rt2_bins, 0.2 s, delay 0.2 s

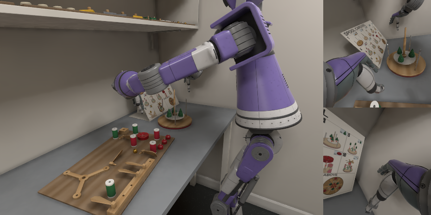R 490 -400 172, 27 -32 -91, 59 -69 42, 96, tips 15 -12 123, 21 106 124, 4 106 125, -13 107 122. L 525 116 140, -26 -21 -94, -52 85 -5, 27, tips 15 -18 124, 15 -75 126, 6 -44 74, -10 -40 66. Base. Camera -135 899 501, 53 -78 -33, -84 -54 -4

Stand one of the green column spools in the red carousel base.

0 128 128 128 128 128 128 0 128 128 128 128 128 128 128 128 128 128 128 128 132 143 113 128 133 141 183 128 128 128 128 128 128 128 128 128 128 128 128 128 128 128
